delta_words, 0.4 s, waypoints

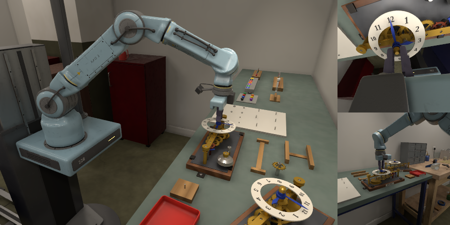R 187 339 722, 0 100 -1, -43 -1 -90, 13. Base. Camera 461, 0 41 91, 100 0 0

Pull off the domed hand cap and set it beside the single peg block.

R up 13 tipaway 0 close 13 B500500500
